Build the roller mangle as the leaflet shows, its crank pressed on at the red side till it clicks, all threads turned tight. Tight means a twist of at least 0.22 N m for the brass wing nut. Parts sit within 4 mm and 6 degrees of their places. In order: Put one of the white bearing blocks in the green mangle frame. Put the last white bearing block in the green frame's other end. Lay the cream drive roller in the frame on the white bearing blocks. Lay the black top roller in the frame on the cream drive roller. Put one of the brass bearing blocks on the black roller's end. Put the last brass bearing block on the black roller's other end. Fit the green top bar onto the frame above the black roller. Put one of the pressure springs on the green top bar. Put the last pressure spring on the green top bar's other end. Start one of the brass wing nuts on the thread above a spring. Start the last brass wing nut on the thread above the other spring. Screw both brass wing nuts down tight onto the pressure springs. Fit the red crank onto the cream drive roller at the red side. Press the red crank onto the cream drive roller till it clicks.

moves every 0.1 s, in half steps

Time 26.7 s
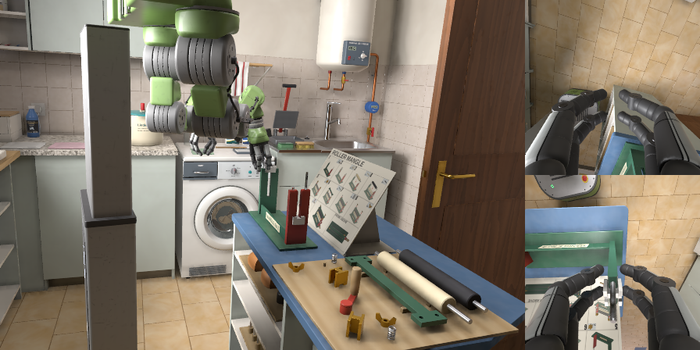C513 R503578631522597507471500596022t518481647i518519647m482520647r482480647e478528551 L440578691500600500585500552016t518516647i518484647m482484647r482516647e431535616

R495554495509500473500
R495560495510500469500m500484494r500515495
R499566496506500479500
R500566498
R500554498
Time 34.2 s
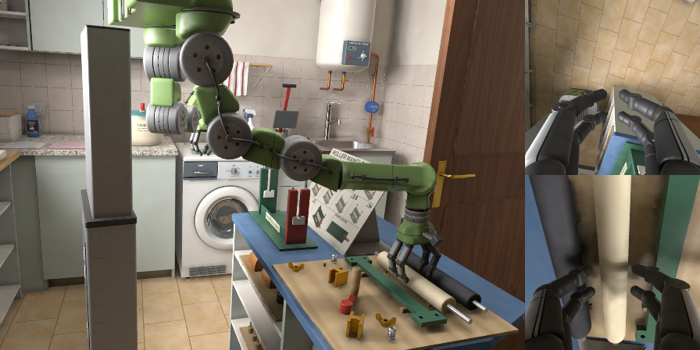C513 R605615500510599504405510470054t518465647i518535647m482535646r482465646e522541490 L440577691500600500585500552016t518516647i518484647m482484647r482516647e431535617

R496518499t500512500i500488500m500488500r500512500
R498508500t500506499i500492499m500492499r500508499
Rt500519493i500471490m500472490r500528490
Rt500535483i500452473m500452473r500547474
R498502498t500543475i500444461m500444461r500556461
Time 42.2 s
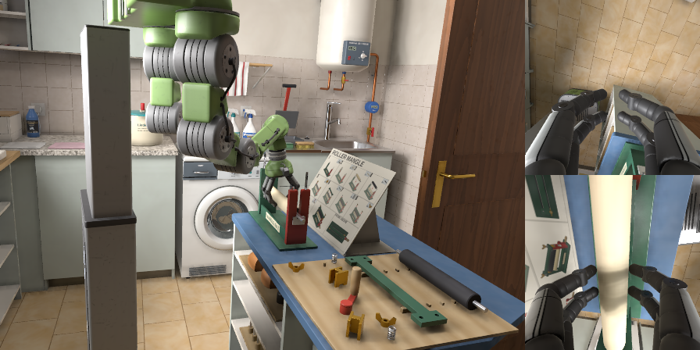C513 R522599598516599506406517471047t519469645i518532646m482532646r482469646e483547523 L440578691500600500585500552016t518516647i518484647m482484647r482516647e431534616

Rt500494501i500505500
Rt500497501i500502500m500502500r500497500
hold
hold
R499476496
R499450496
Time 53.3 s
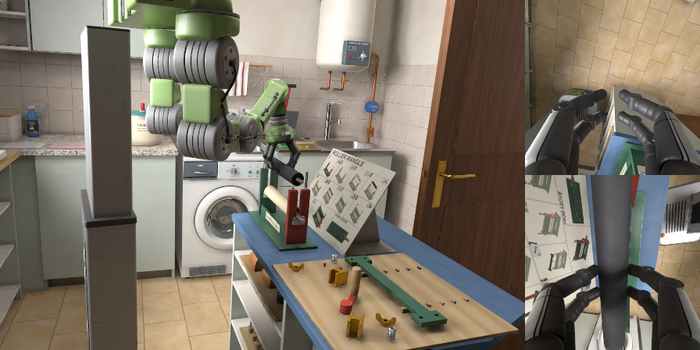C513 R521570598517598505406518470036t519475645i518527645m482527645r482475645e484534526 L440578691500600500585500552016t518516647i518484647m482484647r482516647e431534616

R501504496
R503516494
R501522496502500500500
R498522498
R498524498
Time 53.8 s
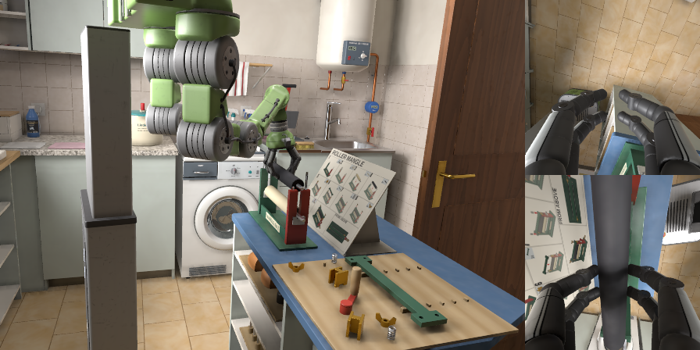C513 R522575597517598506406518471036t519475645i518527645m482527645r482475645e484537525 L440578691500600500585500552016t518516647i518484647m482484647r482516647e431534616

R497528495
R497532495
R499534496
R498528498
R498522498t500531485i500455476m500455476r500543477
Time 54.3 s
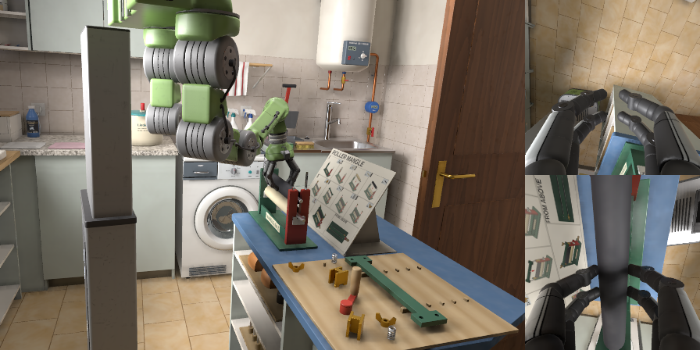C513 R522586597517598506406517471036t519475645i518527645m482527645r482475645e484542524 L440578691500600500585500552016t518516647i518484647m482484647r482516647e431534616

R498510498t500511496i500483495m500483495r500517495
Rt500499500i500500501m500500501r500500501
Rt500499500i500501500m500501500r500499500
Rt500499500i500501500m500501500r500499500
Rt500499499i500501499m500501499r500499499
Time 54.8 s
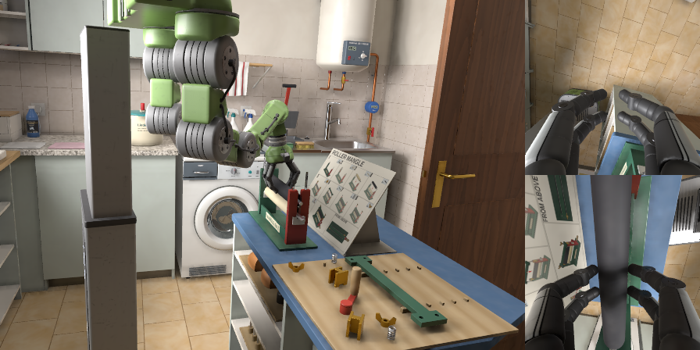C513 R522587597517598506406518471041t519473645i518530646m482530646r482472646e483543524 L440578691500600500585500552016t518516647i518484647m482484647r482516647e431534616

R499500496t500495500i500505500m500505500r500494500
Rt500492501i500506500m500506500r500492501
hold
Ri500502500
hold
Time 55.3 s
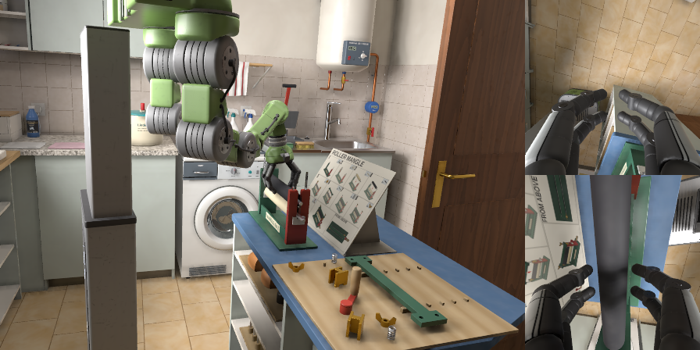C513 R522587597517598506406518471055t519465646i518535646m482535646r482465646e483543524 L440578691500600500585500552016t518516647i518484647m482484647r482516647e431534616

hold
R498476498
R498452498
R503442496
R510444492500502500500t500502500i500498500m500498500r500503500
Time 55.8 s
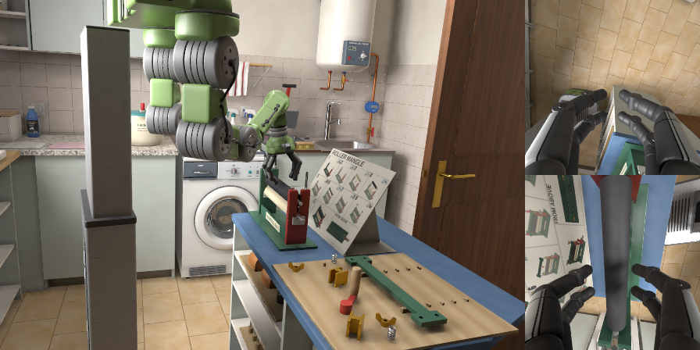C513 R522577597517598506406518471055t519465646i518535646m482536646r482465646e484540524 L440578691500600500585500552016t518516647i518484647m482484647r482516647e431534616

R530456483500504500500t500504500i500496500m500495500r500505500
R552474473500506502500
R576484463502508502500t500504500i500496500m500496500r500505500e532484490
R596490453504510503500t500504500i500496500m500496500r500504500
R607492447504512503500t500504500i500496500m500496500
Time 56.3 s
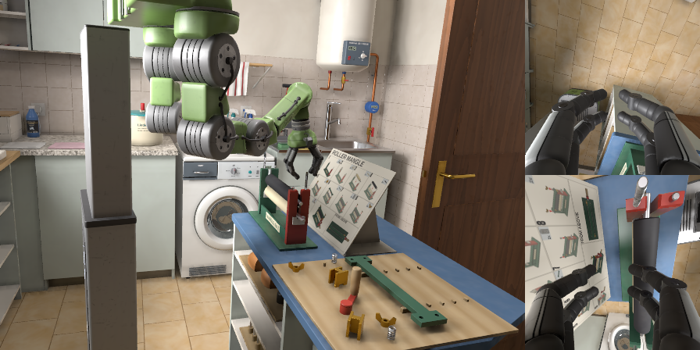C513 R542572588515599506404516478044t519470646i518530646m482530646r482471646e491535523 L440578691500600500585500552016t518516647i518484647m482484647r482516647e431534616

R608492443504514503500t500510498i500485497m500484497r500516496
R603492438504514501500t500501500i500499500m500499500r500501500
R597496428504514501500t500509498i500486497m500486497r500514497
R585500414504514503500t500497502i500505502m500506502r500493502
R573504402504514503500
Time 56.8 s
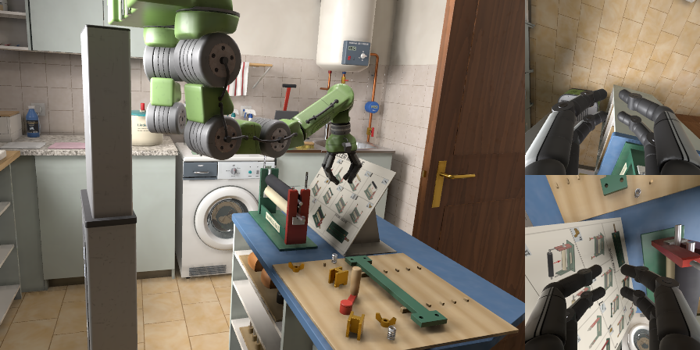C513 R568571569513599508401513492029t519477646i518521645m482521645r482479645e504533517 L440578691500600500585500552016t518516647i518484647m482484647r482516647e431534616

R556510392502514502500
R539514385502514502500
R522518380504514503500r500499500
R510522380504514503500
R504524379502512502500
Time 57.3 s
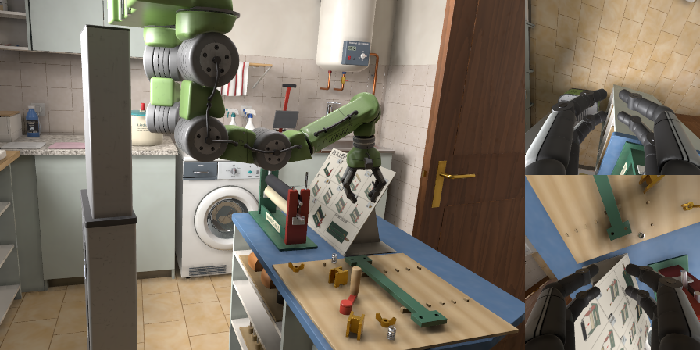C513 R577576537511599510401511505038t519473647i518527647m482527647r482473647e504538502 L440577691500600500585500552016t518516647i518484647m482484647r482516647e431534616

R502524378500512502500e478512451
R502524380501512504500e480506456 Le502506502
R502524378501512504500
R502526378501514504500
R502524378502514502500
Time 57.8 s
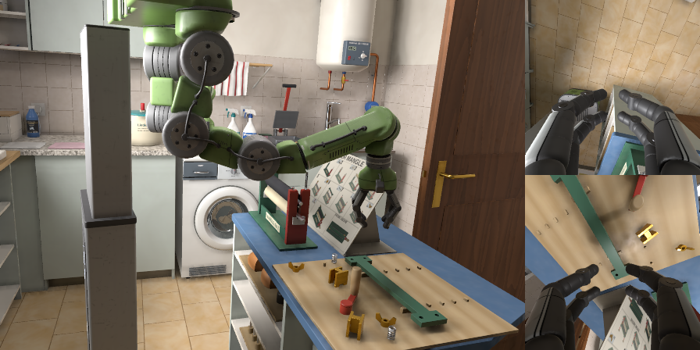C513 R577583504509599511402507517038t519473647i518527647m482527647r482473647e498542489 L440577691500600500585500552016t518516647i518484647m482484647r482516647e431535617

R502524378502512502500
R502524378499512504500
R502524378499512504500
R502524380501512504500
R502524378501512504500
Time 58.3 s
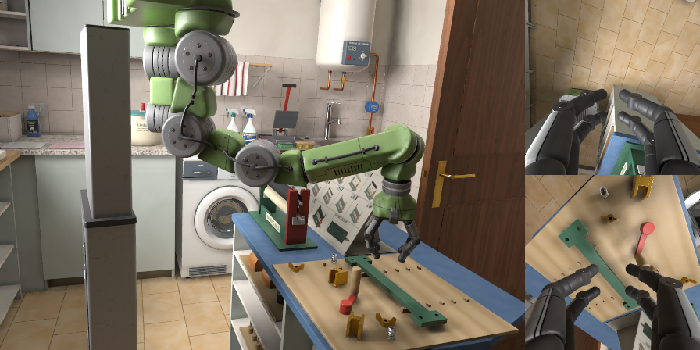C513 R578590471507599513404503528038t519473647i518527647m482527647r482473647e499543479 L440577691500600500585500552016t518516647i518484647m482484647r482516647e431535617

R504522381500512502500
R502522389500512502500
R500520398500512502500
R501516417500510502500
R499516439500506502500
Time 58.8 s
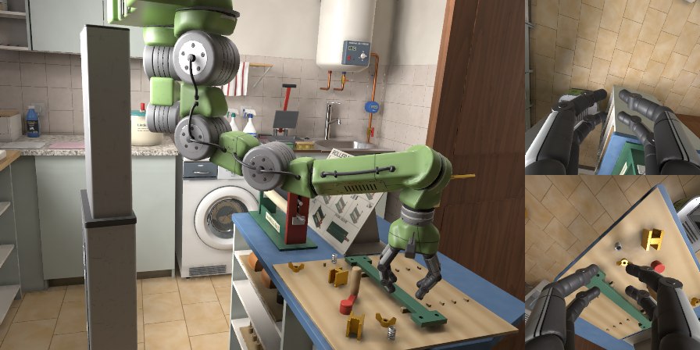C513 R579596444505599513407500538038t519473647i518527647m482527647r482473647e505542468 L440577691500600500585500552016t518516647i518484647m482484647r482516647e431535617

R499518463
R499520484498502500500
R499512496
hold
R498500500
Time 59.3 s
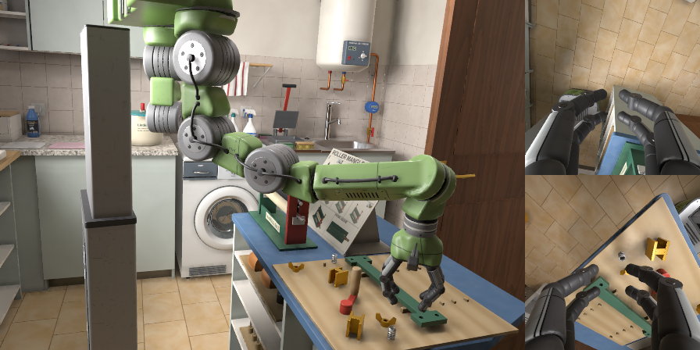C513 R579599440505599513408500539038t519473647i518527647m482527647r482473647e506542466 L440577691500600500585500552016t518516647i518484647m482484647r482516647e431535617

hold
B499501500
B492505500
B480514499
B469522499
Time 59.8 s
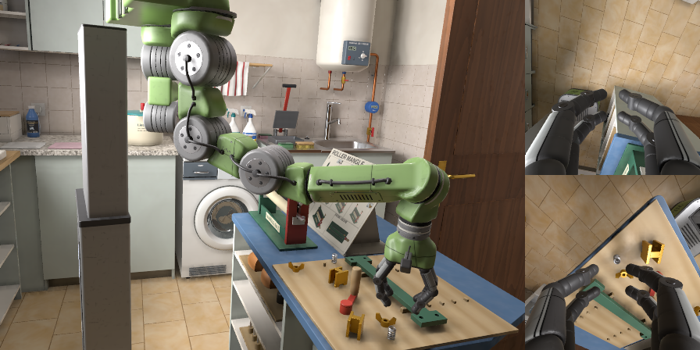C513 R574601441504599513408499539038t519473647i518527647m482527647r482473647e502542467 L436577691499600500585501552016t518516647i518484647m482484647r482516647e426535617

B463527498
B463526499
B470521499
B483512500
hold
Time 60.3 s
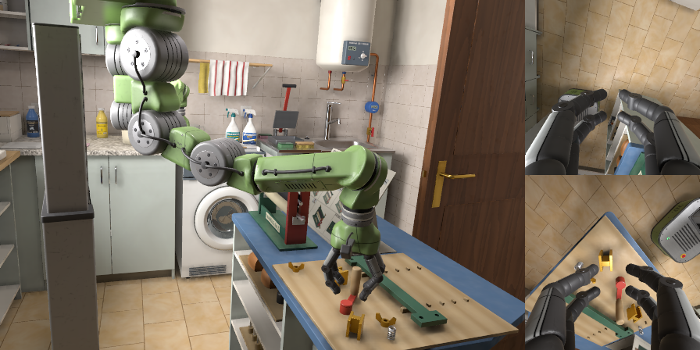C513 R551597445507599512408501539038t519473647i518527647m482527647r482473647e481542470 L413578696501600500585499552016t518516647i518484647m482484647r482516647e407535621

hold
hold
hold
R487490502
hold
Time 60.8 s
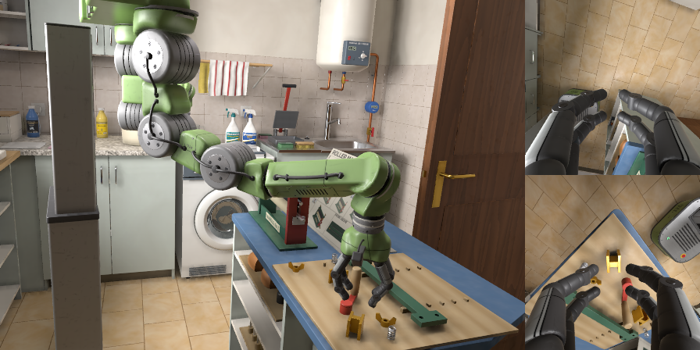C513 R555599444505599513408500540038t519473647i518527647m482527647r482473647e482542470 L417577695500600500586500552016t518516647i518484647m482484647r482516647e407535621

hold
hold
hold
hold
R502512498
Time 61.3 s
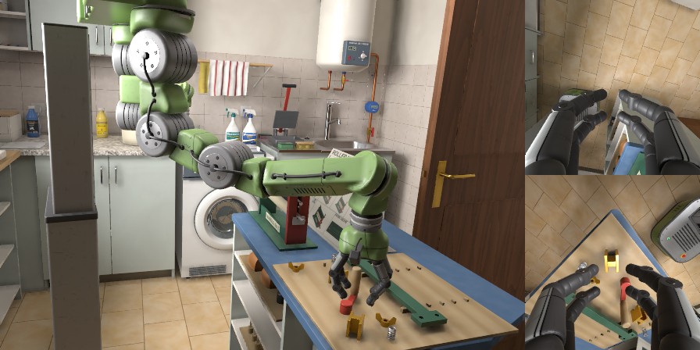C513 R555600444505599513408500539038t519473647i518527647m482527647r482473647e482542470 L417577695500600500586500552016t518516647i518484647m482484647r482516647e407535621

R502522500
R502522500
R500518500
R500518500
R502516500
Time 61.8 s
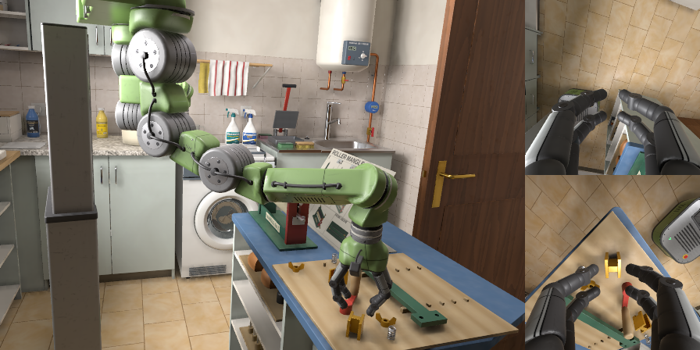C513 R555606444505599513408500539038t519473647i518527647m482527647r482473647e483544470 L416577695500600500586500552016t518516647i518484647m482484647r482516647e407535621

R500508500
hold
hold
hold
hold
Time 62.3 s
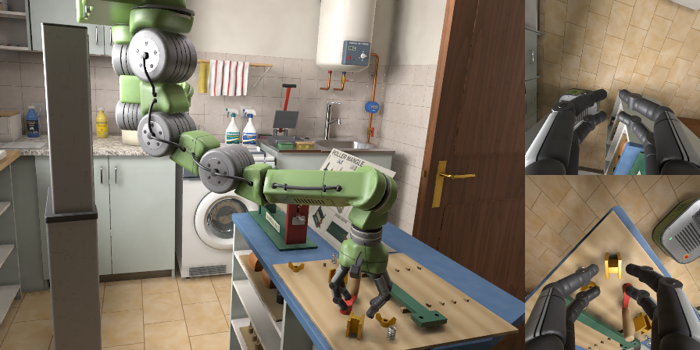C513 R555606444505599513408500540038t519473647i518527647m482527647r482473647e483545470 L416577695500600500586500552016t518516647i518484647m482484647r482516647e407535621

hold
hold
hold
R498500500
R498500502
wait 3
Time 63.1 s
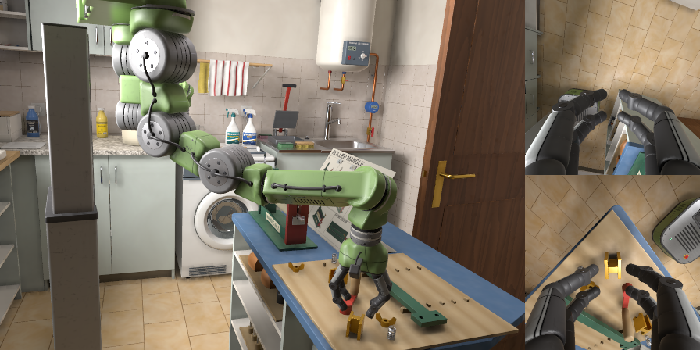C513 R555606445505599513408500539038t519473647i518527647m482527647r482473647e482545470 L416577695500600500586500552016t518516647i518484647m482484647r482516647e407535621

R496514499500498500500
R494528499
R496532499
R498530500t500504500i500497500m500497500r500503500
R498524498t500506500i500495500m500494500r500508500
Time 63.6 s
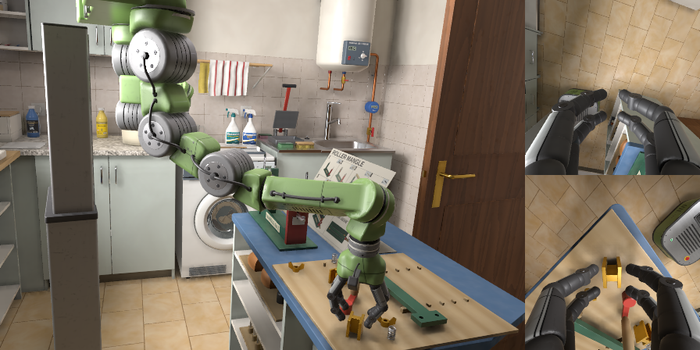C513 R555613445505599513408500539037t519474647i518527647m482527647r482473647e482547470 L416577695500600500586500552016t518516647i518484647m482484647r482516647e407535621

R498518500t500506500i500495500r500507500
R498510500t500506500i500495500m500494500
Rt500502500i500495500m500494500r500501500
Rt500502499i500498499m500498499r500502499
Rt499512495i500483494m500484494r500517494
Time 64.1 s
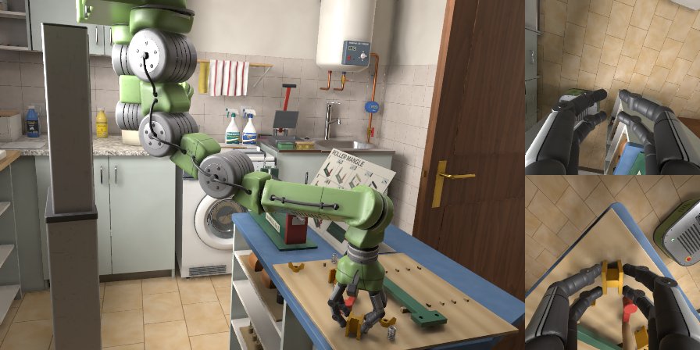C513 R555616445505599513408500539027t519479647i518522647m482521647r482478647e482548470 L416577695500600500586500552016t518516647i518484647m482484647r482516647e407535621

Rt499523490i500470486m500471486r500532486
Rt500530485i500461478m500461478r500540478
R498494500t500528486i500462479r500538479
R498476500
R500454502
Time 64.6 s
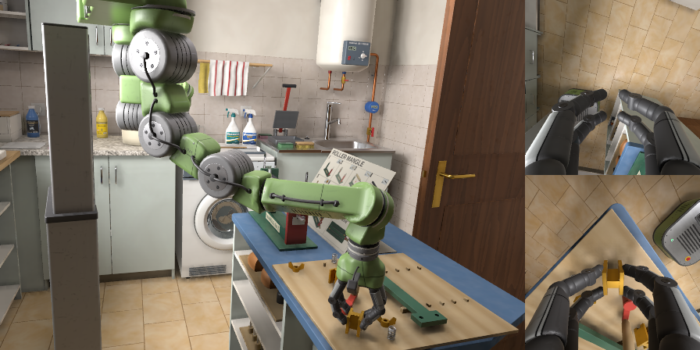C513 R555613445505599513408500539023t518482646i518520646m482520646r482481646e482547470 L416577695500600500586500552016t518516647i518484647m482484647r482516647e407535621

R500438514
R501432531500504500500
R500434557500508502500
R502438582502510502500
R503438596502512500500
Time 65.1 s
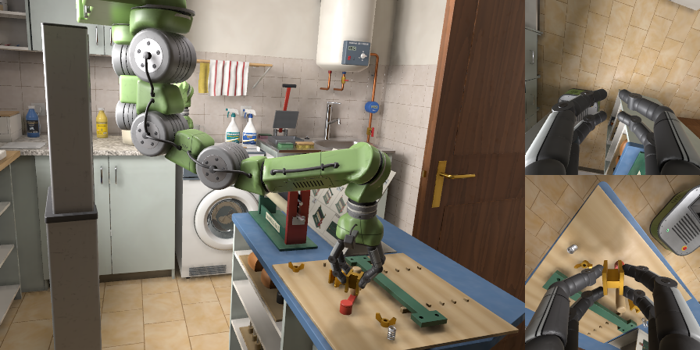C513 R555596459506599512410500544023t518482646i518520646m482520646r482481646e480544476 L416577695500600500586500552016t518516647i518484647m482484647r482516647e407535621

R504438602500514500500
R504436604500514502500
R504436604502514502500
R504436604502514500500
R502438604502514500500
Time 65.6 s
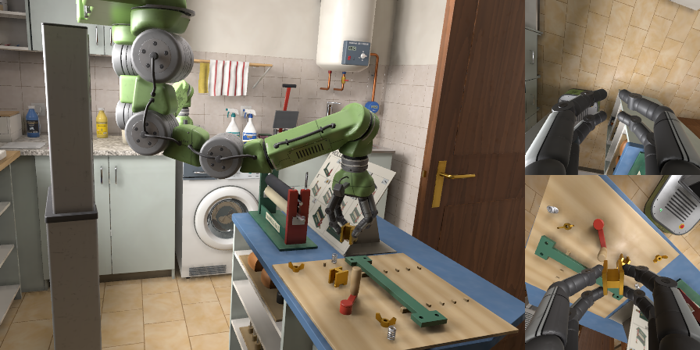C513 R557579488507599510417500556023t518482646i518520646m482520646r482481646e479541486 L416577695500600500586500552016t518516647i518484647m482484647r482516647e407535621

R504436602502514500500
R504436602500514500500
R502436602500514500500
R500438604502514500500
R496442603502514500500
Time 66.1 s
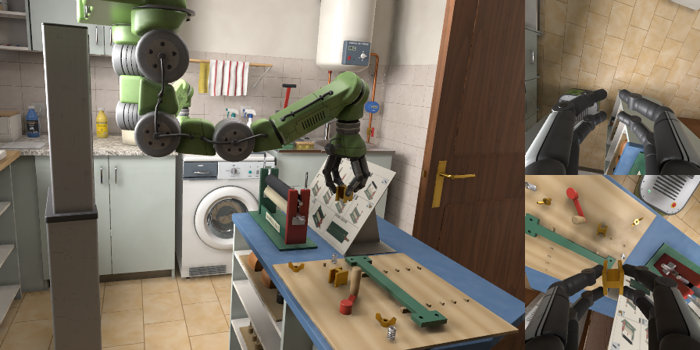C513 R558562517508599509426500567023t518482646i518520646m482520646r482481646e483533496 L416577695500600500586500552016t518516647i518484647m482484647r482516647e407535621

R491448606502514500500
R483456609502514500500
R474462609502514500500
R467470608502514500500
R462476609500514500500
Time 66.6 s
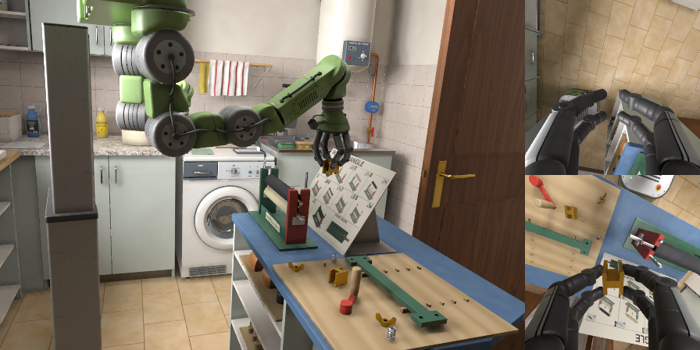C513 R552552548509599508436500577023t518482646i518520646m482520646r482481646e485526509 L416578695500600500586500552016t518516647i518484647m482484647r482516647e407535621

R456484608500514498500
R449490605502512498500
R447494604502512500500
R445496604502514500500
R445498602502514500500
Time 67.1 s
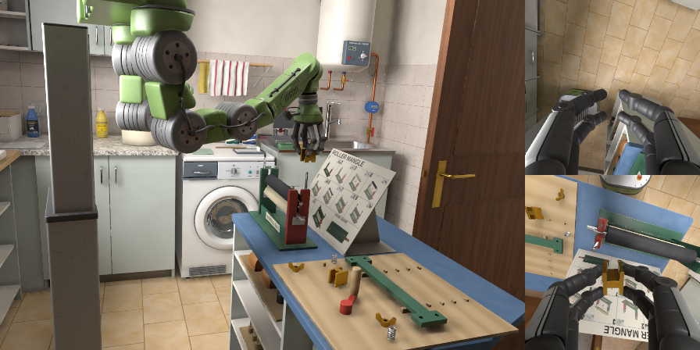C513 R538551578511599506446501584023t518482646i518520646m482520646r482481646e482525525 L416578695500600500586500552016t518516647i518484647m482484647r482516647e407535621

R445496604502514498500
R445496604502514498500
R445496602502512500500
R445496604502512500500
R445498602504514499500
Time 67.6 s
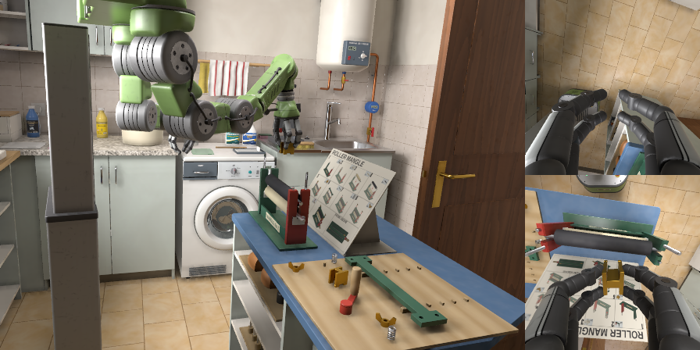C513 R523551608512599505458501591023t518482646i518520646m482520646r482481646e479523544 L416578695500600500586500552016t518516647i518484647m482484647r482516647e407535621

R446496600504514499500
R448496596502512498500
R457500584502510498500
R464510565504508499500
R477528540504506501500
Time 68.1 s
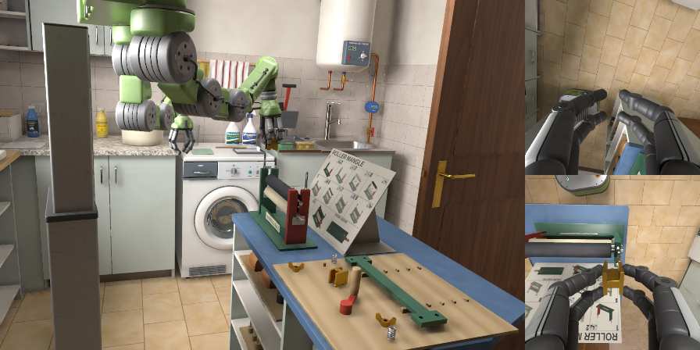C513 R510553632513599504468500595023t518482646i518520646m482520646r482481646e474517561 L416578696500600500586500552016t518516647i518484647m482484647r482516647e407535621

R488542520
R497548504 L499496496
R501546496
R501536494
R501522496
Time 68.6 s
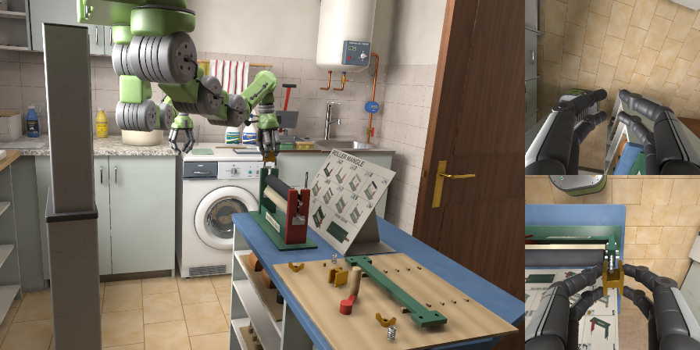C513 R510565633513599505468500595023t518482646i518520646m482520646r482481646e473521561 L416577695500600500586500552016t518516647i518484647m482484647r482516647e407535621

R499510496i499461478m499461478r499537479
hold
hold
hold
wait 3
R499496494
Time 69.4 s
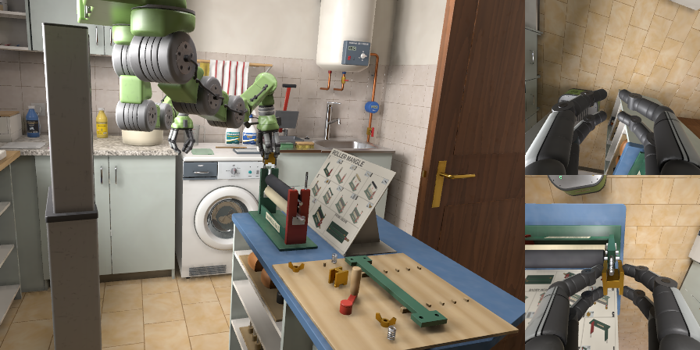C513 R510566633513599505468499595023t518482646i518520646m482520646r482481646e473522561 L416577695500600500586500552016t518516647i518484647m482484647r482516647e407535621

hold
Ri499461478m499461478r499537479
Rt501526487i499461478m499461478r499537479
Ri499461478m499461478r499537479
Ri499461478m499461478r499537479
R501506494500502500500t500526487i499461478m499461478r499537479
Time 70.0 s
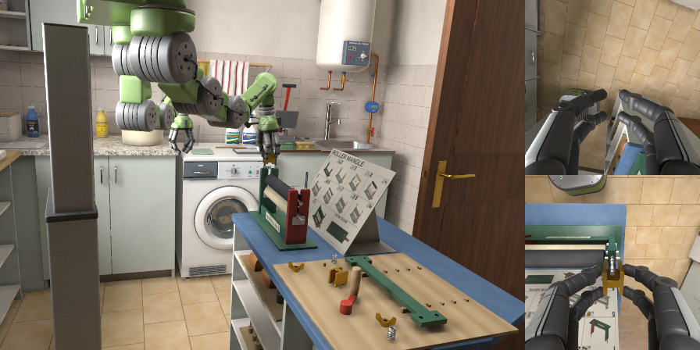C513 R510566633513599505468499595023t519482646i518520646m482520646r482481646e473522560 L416577695500600500586500552016t518516647i518484647m482484647r482516647e407535621

R505516495i499461478m499462478r499537479
R503520494500502500500i499461478m499462478r499537479
R501518496i499461478m499462478r499537479
R499522496i499461478m499462478r499537479
R499526496i499461478m499462478r499537479
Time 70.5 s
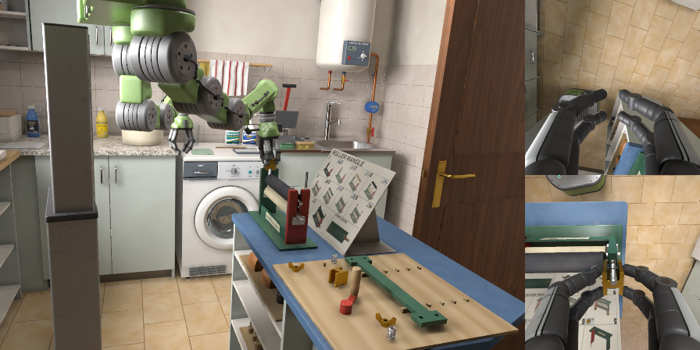C513 R511573633513599504470500595023t519482646i518520646m482520646r482481646e473524560 L416577695500600500586500552016t518516647i518484647m482484647r482516647e407535621

R499530496i499461478m499462478r499537479
R499532496i499461478m499462478r499537479
R497528495i499461478m499462478r499537479
R497520495t500520491i499470485m499470485r499529486
R499508496t500507498i500489497m500489497r500511497
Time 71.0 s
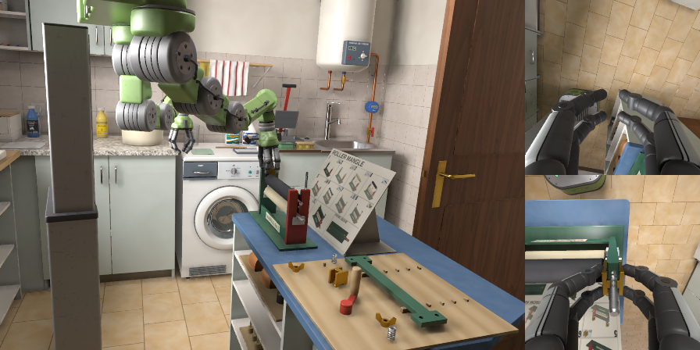C513 R511580633513599504470500595023t519482646i518520646m482520646r482481646e473526559 L416577695500600500586500552016t518516647i518484647m482484647r482516647e407535621

Rt500499500i500501500m500501500r500500501
Rt500499500i500501500m500501500r500499500
R497498495t500498500i500501500m500501500r500499500
Rt500498499i500501499m500501499r500498499
R499498496t500494500i500505500m500505500r500494500
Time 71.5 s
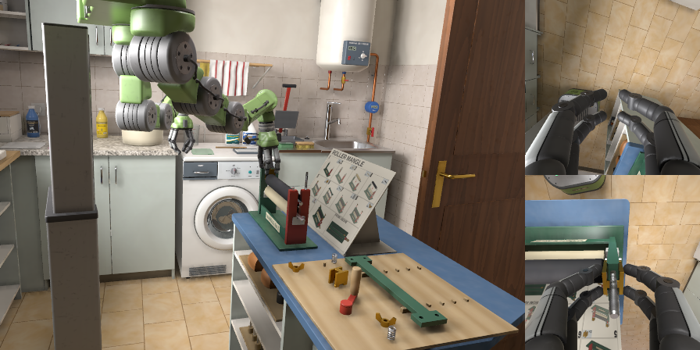C513 R511580633513599505470500595029t519478646i518523646m482523646r482478646e473526559 L416577695500600500586500552016t518516647i518484647m482484647r482516647e407535621

Ri500506500m500506500r500493500
Ri500504500m500504500r500495500
Ri500501500
Rt499499500
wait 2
R499478496
